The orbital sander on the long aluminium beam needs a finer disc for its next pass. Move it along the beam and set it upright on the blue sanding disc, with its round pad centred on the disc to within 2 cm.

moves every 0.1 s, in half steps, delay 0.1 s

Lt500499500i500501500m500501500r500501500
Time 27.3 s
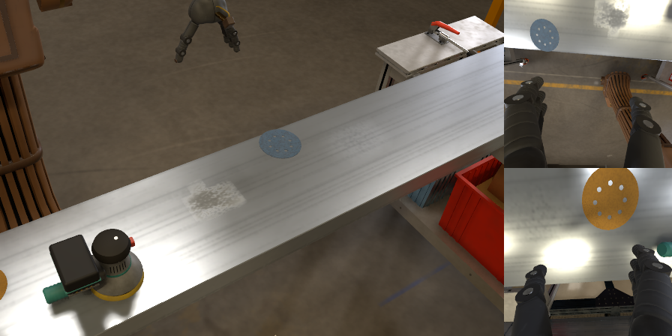C545 R375738385500600500584500554126t500425645i523574647m500574647r477574647e331709453 L489687541500600500416500445127t500576645i523426647m500426647r477426647e460625621

L497504495496504501500t500495500i500505500m500505500r500505500
L495510487487510501500t500495500i500505500m500505500r500505500
L491514477482514500500t500495500i500505500m500505500r500505500
L488518471478518499500t500496500i500503500m500503500r500503500
R500498502 L485520464475522501500t500496502
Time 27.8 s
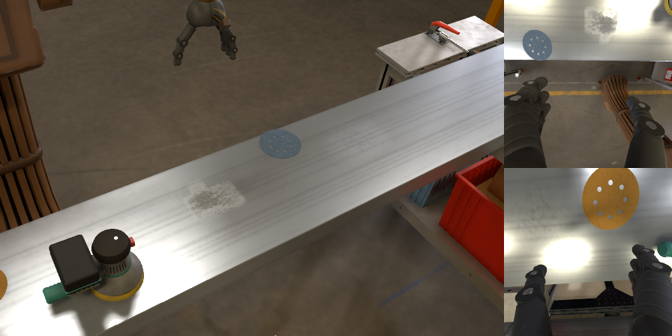C545 R375738385500600500584500555126t500425645i523574647m500574647r477574647e331709453 L487689537499600490412495453120t500570645i523432647m500432647r477432647e462633624

L485520456473522500500t500485504i500508502m500508502r500508502
L485520449474522498500t500496501i500502501m500502501r500502501e523610489
L482522445476524499500t500487501i500507501m500507501r500507501e516606481
L482522445478524497500t500504498i500498499m500498499r500498499e513616468
L485518449482520498500t500508497i500496498m500496498r500496498
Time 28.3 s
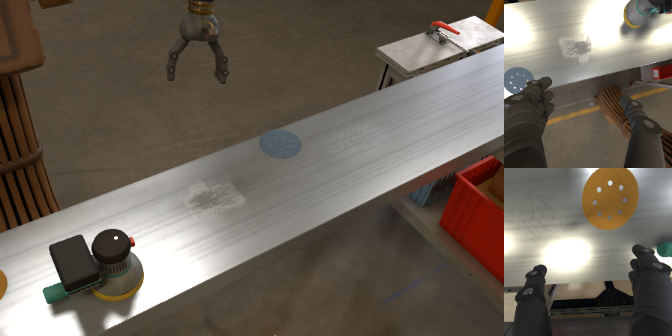C545 R375738385500600500584500555126t500425645i523574647m500574647r477574647e331709453 L483695523495594467404486476102t500558648i523439648m500439648r477439648e468662623

L488516452486518499500
R500498500 L488516454486516499500t500505498i500497499m500497499r500497499
L485518448486518499500i500499500m500499500r500499500
L483520437486522497500
L480522426486524497500
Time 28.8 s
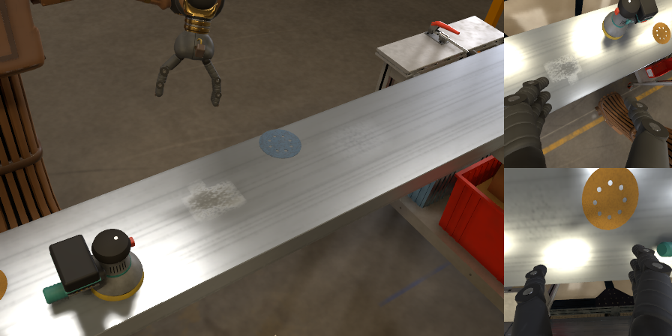C545 R375738385500600500584500555126t500425645i523574647m500574647r477574647e331709453 L479700509489589456401486495116t500567645i523434646m500434646r477434646e470691608

L477522417486526499500
L475524408486528499500
L475524402484530497500
L473522400485530495500
L471522401487528495500
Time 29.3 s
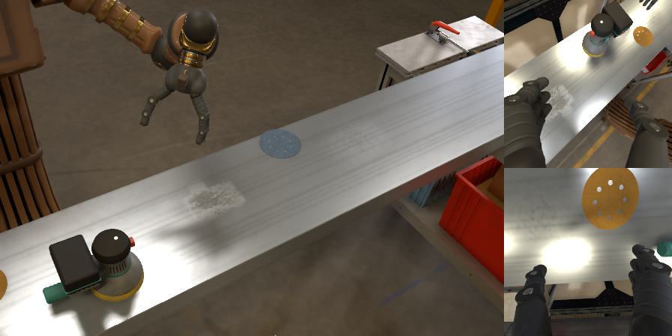C545 R375738385500600500584500555126t500425645i523574647m500574647r477574647e331709453 L473707484477583448404489524116t500567645i523434647m500434647r477434647e461715575

L470522403489526495500
L470522403489526494500
L469522401492528492500
L467520400496530491500
L466518402498528491500
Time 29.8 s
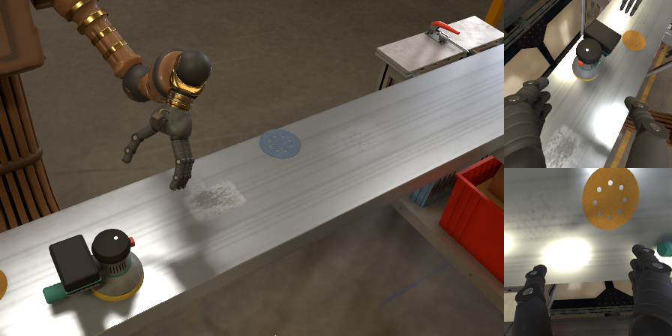C545 R375738385500600500584500555126t500425645i523574647m500574647r477574647e331709453 L464713457467579449413496550116t500567645i523434647m500434647r477434647e446720545

L467520409500526492500
L469520419502524492500
L472518430504522493500
L476518443506520493500
L477516456505516495500
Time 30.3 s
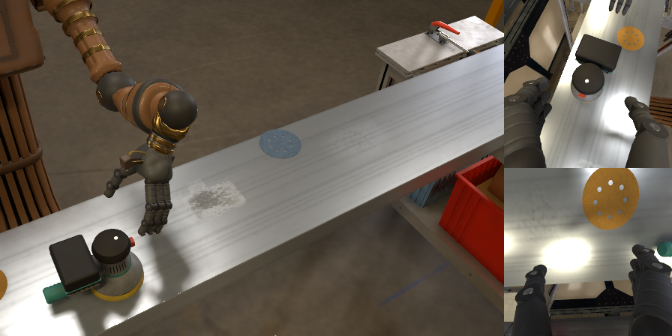C545 R375738385500600500584500555126t500425645i523574647m500574647r477574647e331709453 L455719434461583460428500570116t500567645i523434647m500434647r477434647e435710522

L481512467503512495500
L489504483
L497500497500500498500
hold
hold
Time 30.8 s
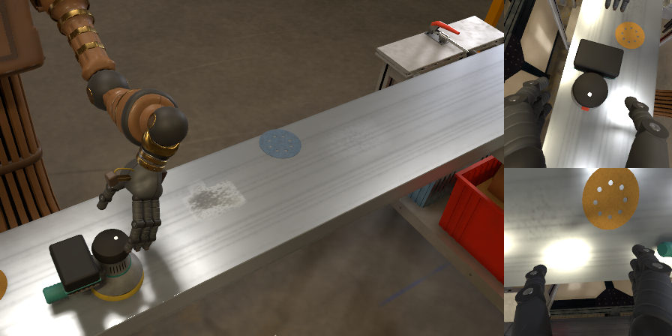C545 R375738385500600500584500555126t500425645i523574647m500574647r477574647e331709453 L452721428460585465434500575116t500567645i523434647m500434647r477434647e432704515

hold
L500502500t500499500i500501500m500501500r500501500
L496516501500502500500t500494500i500505500m500505500r500505500
L491532502500504500500i500505500m500505500r500505500
L486540499t500496500i500505500m500505500r500505500
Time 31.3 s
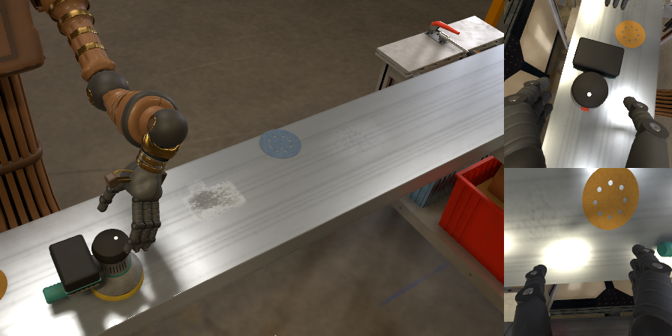C545 R375738385500600500584500555126t500425645i523574647m500574647r477574647e331709453 L451724428460585465434500576110t500564645i523437647m500437647r477437647e432705516

L483540494500502500500i500505500m500505500r500505500
L482538490t500499500i500505500m500505500r500505500
L482536488t500498500i500505500m500505500r500505500
L484532488t500497500i500505500m500505500r500505500
L486528491t500496500i500505500m500505500r500505500
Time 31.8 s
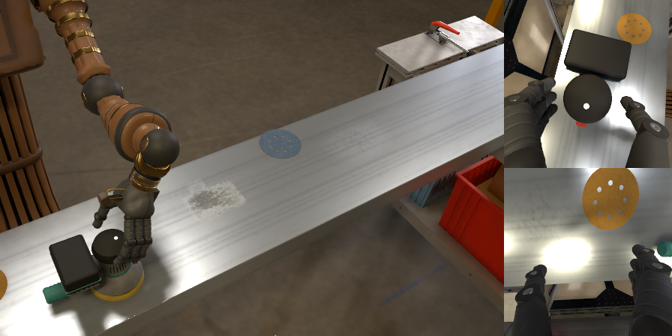C545 R375738385500600500584500555126t500425645i523574647m500574647r477574647e331709453 L447734426459585466435500576099t500561645i523444647m500444647r477444647e428709516

L488524491t500496500i500505500m500505500r500505500
L490520492t500496500i500505500m500505500r500505500
L491516494t500496500i500505500m500505500r500505500
L493514496t500496500i500505500m500505500r500505500
L495508497t500495500i500505500m500505500r500505500
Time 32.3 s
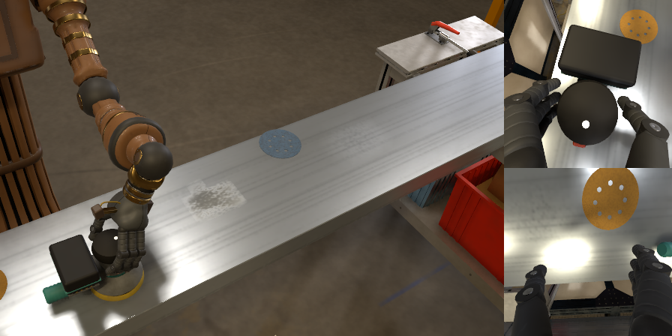C545 R375738385500600500584500555126t500425645i523574647m500574647r477574647e331709453 L444740424459585466435500576087t500556645i523452646m500452646r477452646e425710515

Lt500495500i500505500m500505500r500505500
Lt500495500i500505500m500505500r500505500
Lt500495500i500505500m500505500r500505500
Lt500495500i500505500m500505500r500505500
Lt500495500i500505500m500505500r500505500
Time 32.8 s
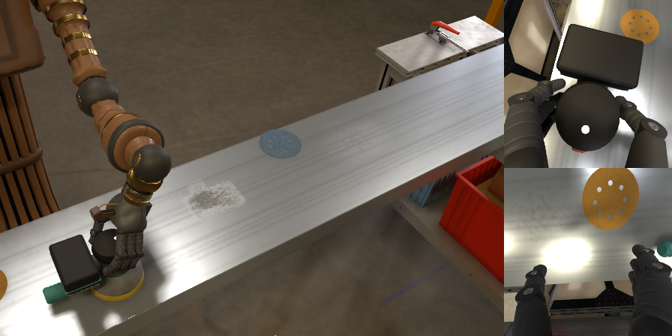C545 R375738385500600500584500555126t500425645i523574647m500574647r477574647e331709453 L444741423460585466435500576073t500549645i523459646m500459646r477459646e425711515

Lt500495500i500505500m500505500r500505500
Lt500496500i500505500m500505500r500505500
Lt500501500i500505500m500505500r500500501
Li500505500m500500501
L498498500i500505500m500499500
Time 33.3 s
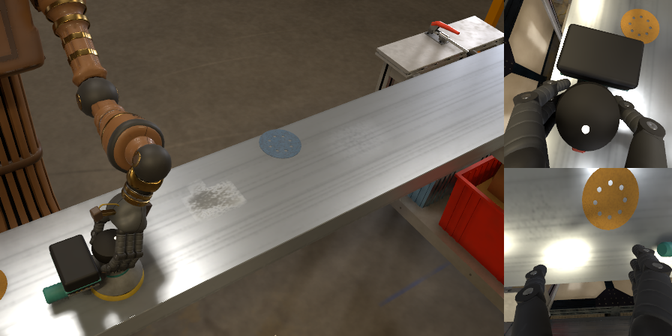C545 R375738385500600500584500555126t500425645i523574647m500574647r477574647e331709453 L444741423460585466435500576065t500547645i523466646m500464647r477462647e425711515

L496498499i500505500r500500499
Li500505500
Li500505500
L498500500i500505500
Li500505500
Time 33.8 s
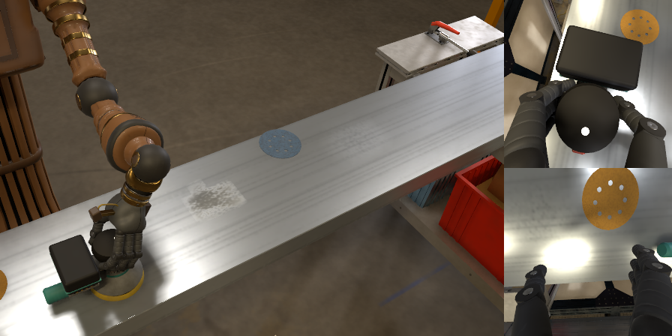C545 R375738385500600500584500555126t500425645i523574647m500574647r477574647e331709453 L443741423460585466435500576067t500547645i523473646m500463647r477461646e424710515

Li500505500
Li500505500
Lt500494500i500502499m500503500r500503500
L500498502t500483499i500506498m500508499r500508500
Lt500474496i500511496m500513498r500513498
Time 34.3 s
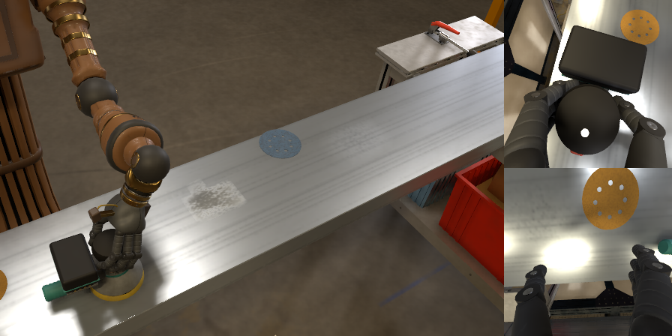C545 R375738385500600500584500555126t500425645i523574647m500574647r477574647e331709453 L443741423460585466435500576063t500545645i523478646m500465647r477462646e424710515

Lt500474495i500513496m500513498r500515498
Lt500474494i500518495m500516497r500520496
Lm500516497r500521496
Lt500477495
Lr500521496
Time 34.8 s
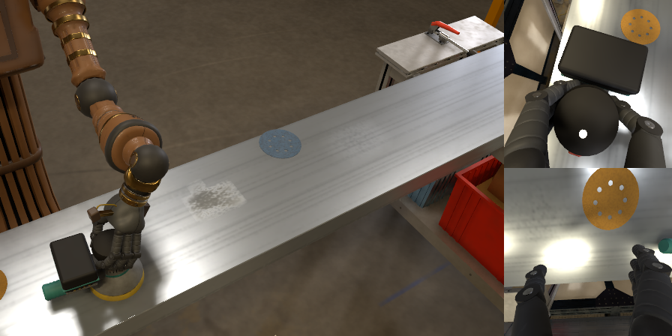C545 R375738385500600500584500555126t500425645i523574647m500574647r477574647e331709453 L443741423460585465435501576052t500538644i523480646m500468646r477463646e424711515

hold
L502492502
L502484502
L500472502
L500456502
L498446502i500514496
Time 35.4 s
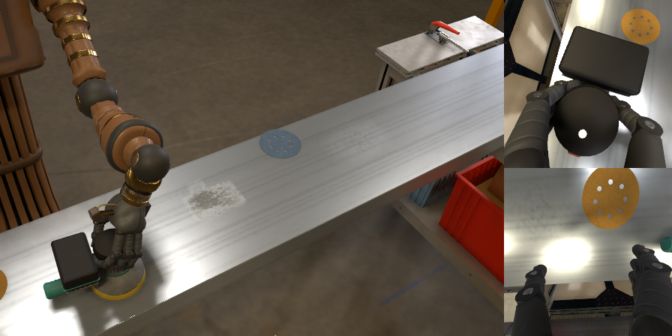C545 R375739385500600500584500555126t500425645i523574647m500574647r477574647e331709453 L444741423460585466435500576052t500538644i523480646m500469646r477463646e424711515

L497450503i500515495
L497456505
hold
hold
hold
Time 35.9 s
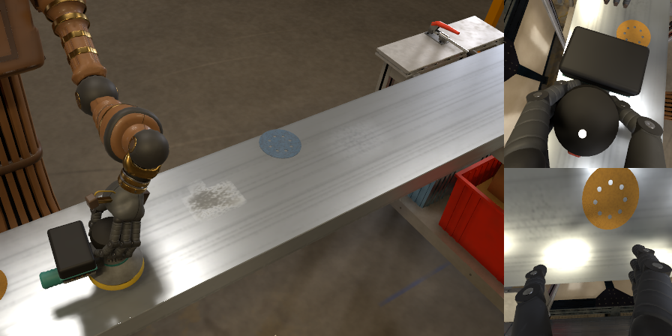C545 R375738385500600500584500555126t500425645i523574647m500574647r477574647e331709453 L443731423460585466435501576052t500538644i523481646m500468646r477463646e425707513

L499490504499500504500
hold
hold
L520490523
L542490542498496502500
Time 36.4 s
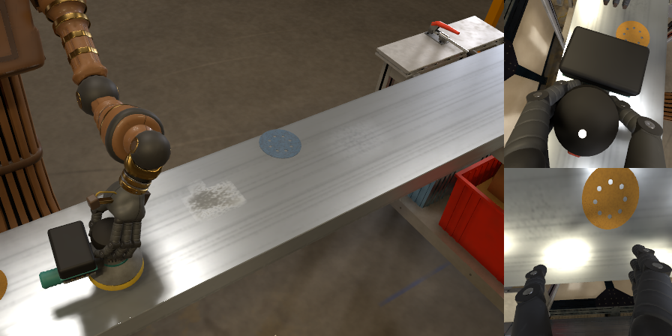C545 R375738385500600500584500555126t500425645i523574647m500574647r477574647e331709453 L443731423459585466435499576052t500537644i523481646m500468646r477463646e425707513

L560490560498492502500
L568490570500492502500
L571490579500490500500
L570490581498488500500
L568490583500488502500
